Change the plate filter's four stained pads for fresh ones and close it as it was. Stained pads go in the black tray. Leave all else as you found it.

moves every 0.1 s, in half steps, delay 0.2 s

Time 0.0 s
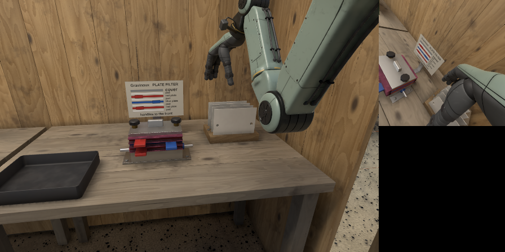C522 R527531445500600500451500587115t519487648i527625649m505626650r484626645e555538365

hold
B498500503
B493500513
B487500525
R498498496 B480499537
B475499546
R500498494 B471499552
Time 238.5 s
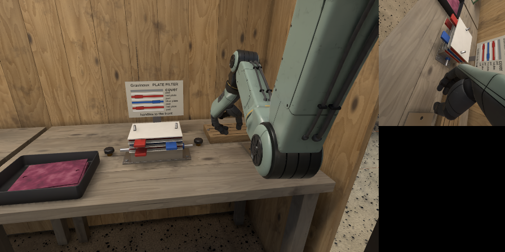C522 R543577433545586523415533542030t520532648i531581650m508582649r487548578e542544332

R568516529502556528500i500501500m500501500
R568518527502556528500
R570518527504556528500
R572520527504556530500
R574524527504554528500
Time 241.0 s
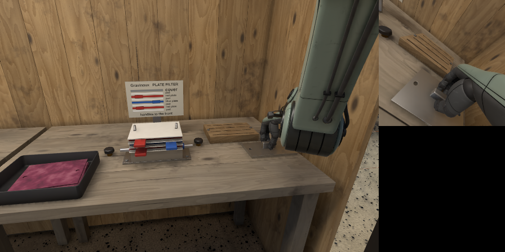C522 R585602450500600500487500599016t520537649i531573651m508574650r487548580e558539342

Rt502518494i498487497m500492496r500500497
Rt503530487i497481493m499485492r500500496
Rt504534485i496479491m499483491
Ri496479492m499483492r500500496
hold
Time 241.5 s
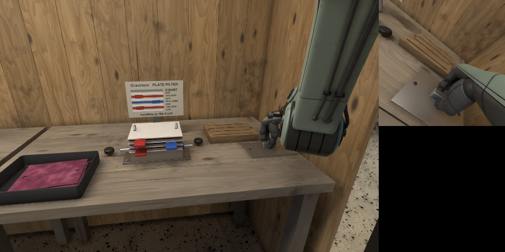C522 R585602450500600500487500599012t520540648i531571650m508572649r487548577e558539342

R500498500r500500497
R500486500r500501497
R500472500
R496446502t504534485r500501497
R484424500
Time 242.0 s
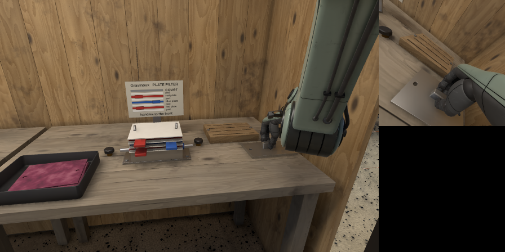C522 R585601449500600500487500599012t519540648i531571651m509571650r487549572e557540342

R454410497r500501497
R424410495
R402422493
R392434493r500501499
R386442493
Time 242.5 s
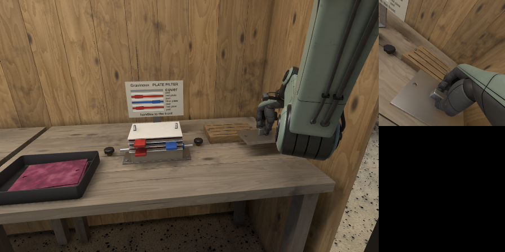C522 R573581448500600500487500599011t519540648i531570651m509571650r486550568e552541339

R384448493
R382454491
R380460491
R380464491500502502500
R378466491
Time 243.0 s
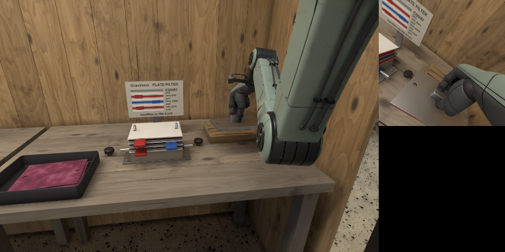C522 R541568446501600500487500599011t519540648i531570651m509571650r486551567e542543337

R378470491
R380474491
R380478491
R378480491
R376484491t506534485m498483491
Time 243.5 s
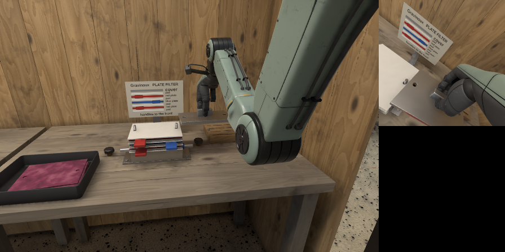C522 R507562444500600500488500599011t519540648i531570651m509572650r486551567e532542339

R378490491
R386496491
R398502491
R428506493
R458508496
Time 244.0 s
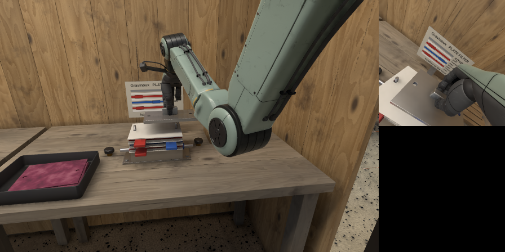C522 R474561441500600500488500599011t520540648i531571651m509571650r486551567e519538343

R484504496
R498496498
hold
hold
hold
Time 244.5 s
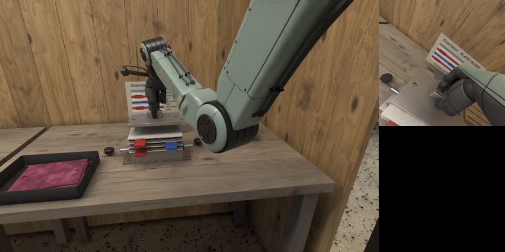C522 R465563440500600500488500599011t520540648i531571651m509571650r486551567e517537343

hold
hold
R502492498
hold
hold
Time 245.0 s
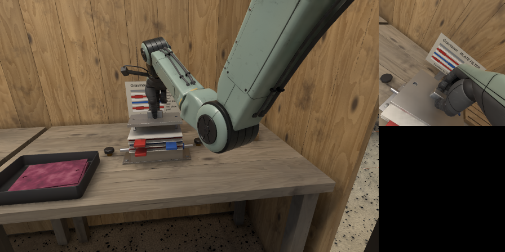C522 R465563440500600500488500599011t520540648i531571651m509571650r486551567e517537343

hold
R500502498502502502500
R500512496504502502500
R502514496
R500510498502500502500
R500508500
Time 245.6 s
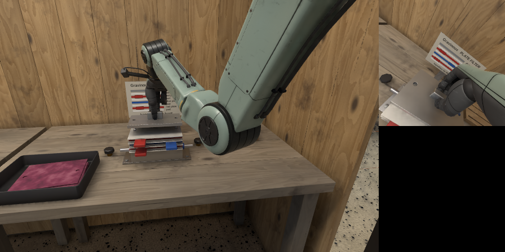C522 R465566440499600502489498599011t520540648i531571651m509571650r486551567e518539341

R500506500
R502500498
R502496498
hold
hold
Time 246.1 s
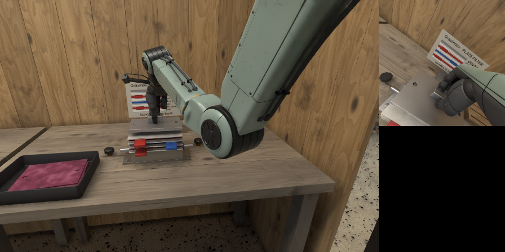C522 R465569440498600502489498599011t520540648i531571651m509571649r486551567e519539340

R500502500
R500510500
R500512500
R500508500
hold
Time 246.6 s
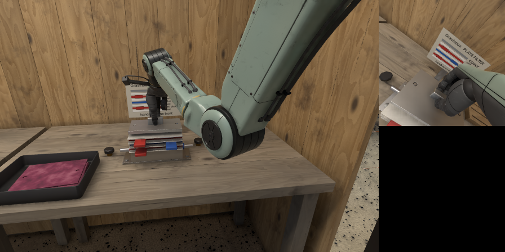C522 R465571440498600502489498599011t520540648i531571651m509571649r486551567e519539340

R500496498
hold
hold
R502500498t504526491i498485495m498487494
Rt501509497i499495498m499495498
R502500498t500499500i499500500m501500500
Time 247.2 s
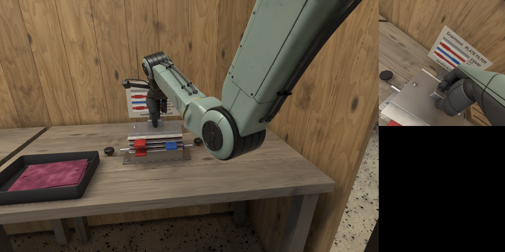C522 R465572441498600502489497599012t520540648i531571651m508571649r486551567e519539340

Ri499501500m501501500
hold
R500498498t500500499i500501500m500501500
R500482498t500498499i500503499m500503499
R500464500t500494500i500508499m500507499r500499503
R500460500t500491501i500511499m499510500r500497507
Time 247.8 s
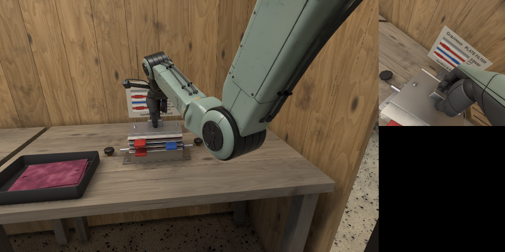C522 R465572440498600502489498599017t520538648i531573651m509574650r486551567e519539340

R500466500t500491501i500510500m499509501r500497508
R500480500i500505500r500498507
Rt500498500r500500505
Rr500500504
hold
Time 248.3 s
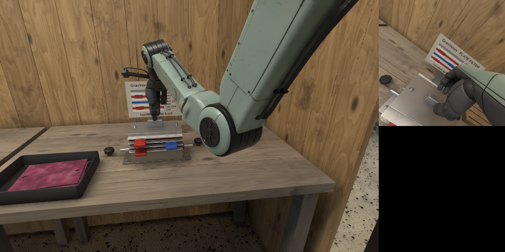C522 R465564440498600502489497599038t520528649i531585650m508585650r487548577e518538342

Rr500500501
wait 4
Rt500499500i500502500m500499499
Rt500490502i498512502m499489493
Rt500476502i496523502m498477475
Rt500467500i491532499m499470454
Rt500472498i493527497m501480452
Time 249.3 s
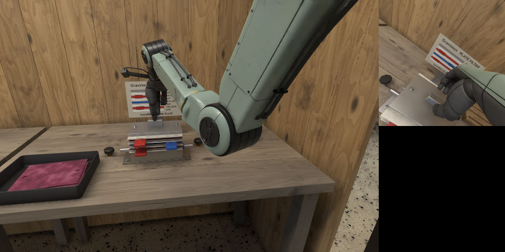C522 R465564440498600502489498599044t519522650i530593652m507578645r487548579e518538342

Rt500481496i493517496m501494471
Rt500491498m501498489
Ri498502499m501500494
hold
Rt500501501i500494502m500500497
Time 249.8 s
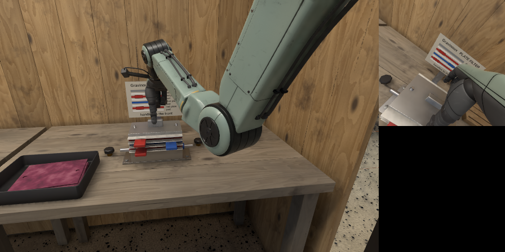C522 R465564440498600502489498599083t519487647i520625648m508553594r487548579e518538342

R508490504t500504501i500490502
R522480512t500508501i500488501
R548482525t500510501i500489500
R572492535t500511500i500490499
R588512543500498500500t500510500i500490500
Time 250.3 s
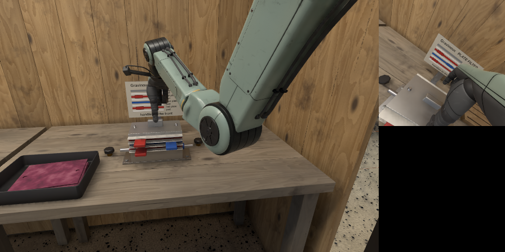C522 R469561442498600502489497599070t520493649i520613650m508552590r487548579e519538344

R592532545500496500500t500510500i500489500
R590548543498490498500t500510500i500489500
R584560541498486498500t500511500i500494500
R578570539500486498500t500511500i500495500
R570578535500484498500t500499500i500499500
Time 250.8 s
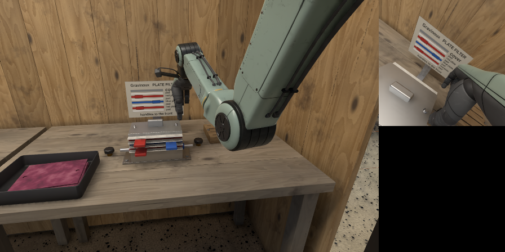C522 R493569454499600501483499599046t520509649i520596650m508552590r487548579e529538347

R556580529500486498500t500504500i500491500m500500498r500500499
R542578520502488498500t500501500i500498500m500500499r500500501
R526562510t500505500i500499500m500500501
R512544504502498500500t500505500m500500501r500500501
R502522502500498500500t500507499i500493499m500500499r500500499
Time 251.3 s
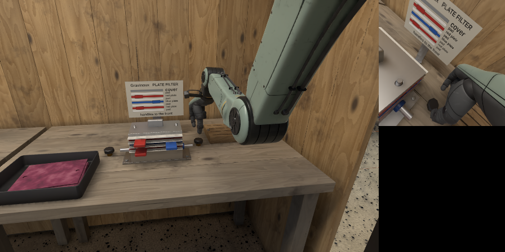C522 R509590462500600500470500595036t520516649i520590650m508552589r487548580e535538350

R500506500t500500499i499500500m500501500r500500499
Rt500501500i500501500m500500501
Rt500499501m500500501
R498500500
R498510498
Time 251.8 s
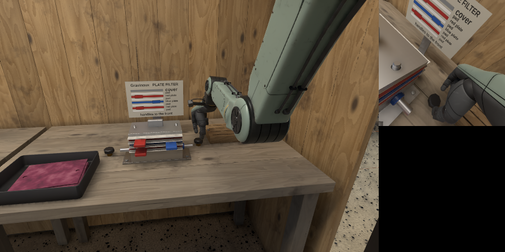C522 R510594463500600500469500595032t519520648i520591650m508553590r487548579e535537350

R498522498
R498528498
R500526498t500502499
R500524498t500506499i500496500
R500522498t500509500i500493500
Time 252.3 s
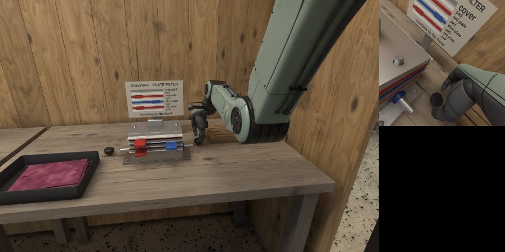C522 R509599462500600500469500595032t519521649i520591650m508552590r487548579e535537350

R500512500t500511500i500490500
R500504500t500510500i501489500
Rt500503499i500495499m500500499
Rt501511497i502487497m500500496r500501497
Rt502520494i503480494r500500496
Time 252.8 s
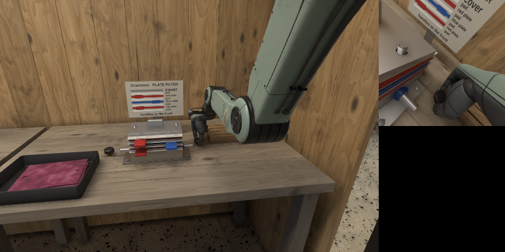C522 R509603462500600500469500595021t519528649i520585651m508552589r487548579e535537350

Rt502521494m500500496
Rt502524494i503478494m500500496r500500497
Rm500500496r500500497
R500498500t502523494m500500496r500500497
R500482500m500500496r500501497
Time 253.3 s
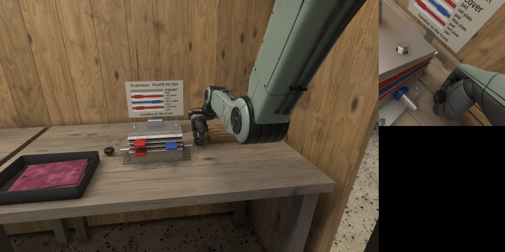C522 R509603462500600500469500595020t520529648i520584650m508552583r487549574e535537350

R500462500m500500496r500501497
R498446498500492500500
R494436496500482500500m500501497r500501497
R492436494500468500500
R488440490500452500500
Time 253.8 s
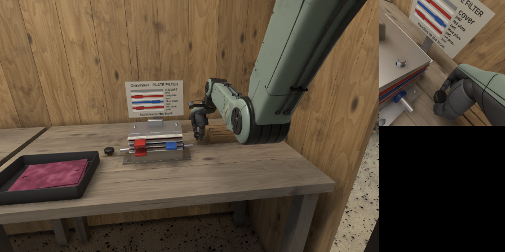C522 R509592462500600500463500593020t520529648i520584650m508553577r487550570e535538350

R484440488500442500500m500501499r500502499
R480440486498436500500
R478442482498434500500
R474444480498434500500
R470448476498434502500
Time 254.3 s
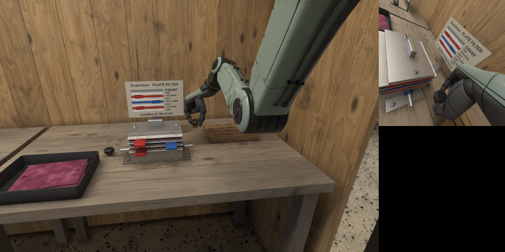C522 R504576458501600501421500561021t520529648i520584650m508554576r486552568e537533358

R466452474498434502500
R462460470498434500500
R458468468498434500500
R458482468498440500500
R458494468498446500500
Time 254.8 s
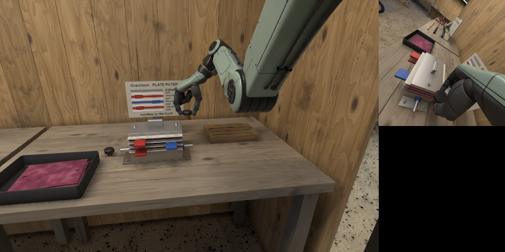C522 R495564450500600501400500502021t520529648i520584650m508554576r486552568e534525370

R464504470498460500500
R470510478498476500500
R482510486
hold
R500500498500500502500
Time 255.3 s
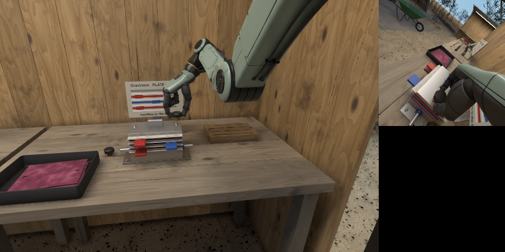C522 R486565443501600500404501471021t520529648i520584650m508554576r486552568e529521373

R502500500
hold
hold
R498506498
R498512498
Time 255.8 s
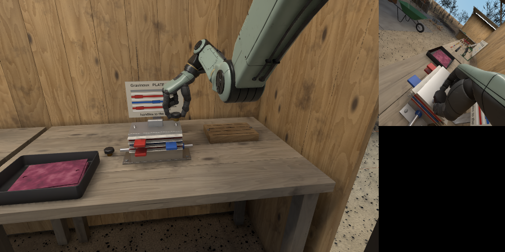C522 R486565443500600500404500471021t520529648i520584650m508554576r486552568e529522373

R500516498
R502514498
R500512498
R500510500
R500506500500516500500
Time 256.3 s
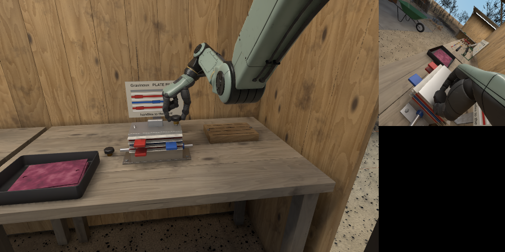C522 R486569443500600500404500471021t519529648i520584650m508554576r486552568e529522372

R500506498500538500500
R500506498500552500500
R498506500500560500500
R500506500500564500500
R500506500500566500500
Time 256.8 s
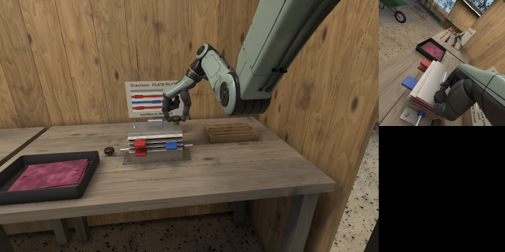C522 R486569443500600500400500506021t519529648i520584650m508554576r486552568e531530363

R500506500500564500500
R500506500500564500500
R500506500500564500500
R500506500500564500500
R500506500500564500500
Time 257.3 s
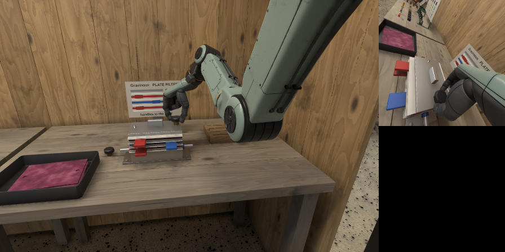C522 R486569443500600500422500562021t519529648i520584650m508554576r486552568e531538348

R500506500500562498500
R500506500500560498500
R502506500500560500500
R502506500500560500500
R502506500500558498500
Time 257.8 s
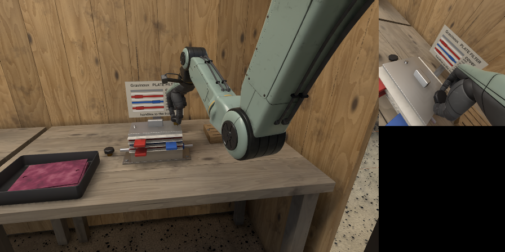C522 R486569443499600500469500595020t519529648i520584650m508554576r486552568e528541340

R502506500500560498500
R502506498500562498500
R502506498500564498500
R502506498500564498500
R502506498500558498500
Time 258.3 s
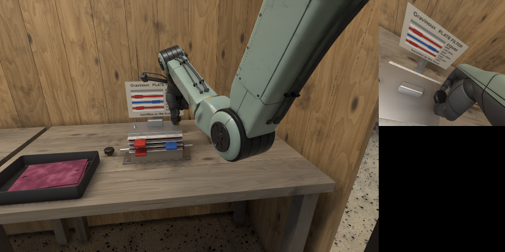C522 R486569443499600500526500597020t519529648i520584650m508554576r486552568e522540341

R502506498498548500500
R502502498498530500500
R502498498498512498500
R502494498
R502490498500502500500
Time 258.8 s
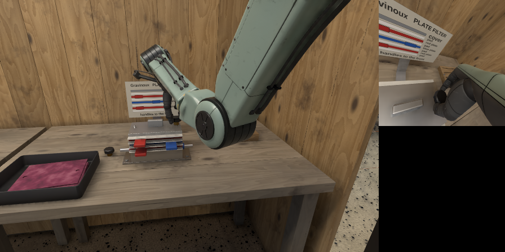C522 R486569443500600500558500581021t520529648i520584650m508554576r486552568e516536346

R502490498
R502490498
Rt503523494
hold
Rt502520495i502481495
R502494498t501508499i501492499
R502500498t499500500i501500500
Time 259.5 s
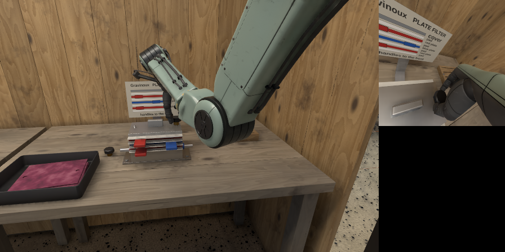C522 R486569443500600500558500581021t521529648i520584650m508554576r486552568e516536346

R500502496t499499500i500501500
R498502494
R496502492t499499500i499500500
R494502490t500498500i500501500
R494502490t500493500i500504500m500499503r500499502
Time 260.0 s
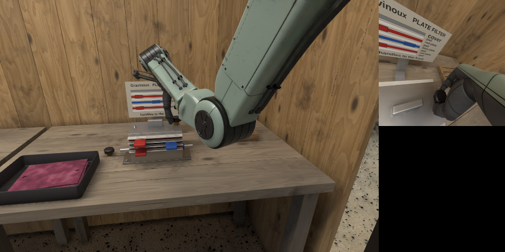C522 R485569442500600500559500581024t520528649i520588650m508554576r486552568e516536345

R494502488t500490500i500507499m500498508r500497507
Rt500488500i500510499m500498509r500497508
Rt500488500i500512499m500499509r500498508
R498498500t500491500i500511499m500500506r500499505
Ri500503500r500500503
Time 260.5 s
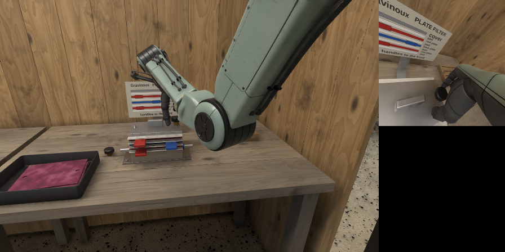C522 R484569440500600500559500581040t520517649i520599650m508552584r487549575e515537344

Ri500498501m500501502r500500502
R500500500
R498500496m500500501
R496496486i500499500
R496496472
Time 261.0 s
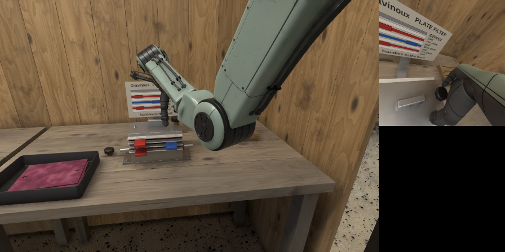C522 R484569440500600500559500581050t520509649i520604650m508553589r487548579e515537344

R500498456
R501500448i500496500
R488500458i500491501
R472500476i501488501
R458500496i502488501
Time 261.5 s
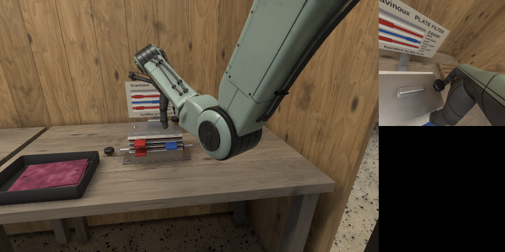C522 R484569431500600500559500581053t520509649i518611649m508552590r487548579e517540337

R448500515i504488501
R442500535i504489501
R449504551
R479506548i502507500
R508500534i501507500
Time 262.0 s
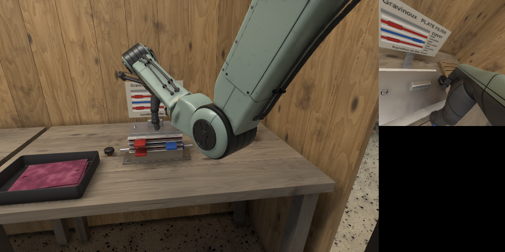C522 R474568432500600501560499580044t520509649i520592650m508552589r487548580e511536342

R528496514i499507500
R538498496
R544500482i497505500
R548502471i496504499
R544502456i494496500
